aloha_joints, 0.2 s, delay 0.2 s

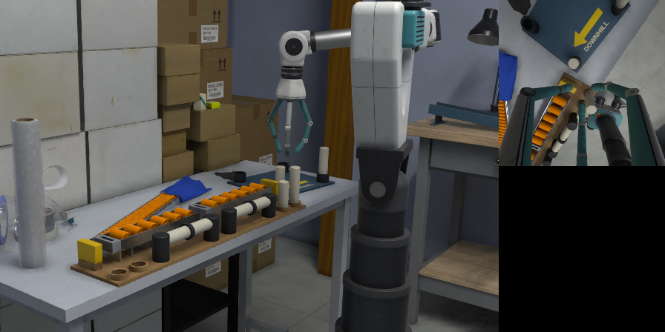R joints 95 95 -102 116 -95 81 36, 347 -439 901, 1 0 -100, -97 26 -1, 43, tips 0 -28 199, 24 14 199, -24 14 199. Torso joints 367. Base. Camera -218 1335 1307, 35 -91 -24, -93 -36 2
[1.656, 1.664, -1.785, 2.020, -1.658, 1.419, 0.626, 0.25, 0.000, -0.028, 0.199, 0.024, 0.014, 0.199, -0.024, 0.014, 0.199, 0.367, 0.000, 0.000, 0.000]

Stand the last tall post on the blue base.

[1.621, 1.673, -1.777, 2.194, -1.687, 1.422, 0.793, 0.25, 0.000, -0.028, 0.199, 0.025, 0.014, 0.199, -0.024, 0.014, 0.199, 0.367, 0.000, 0.000, 0.000]
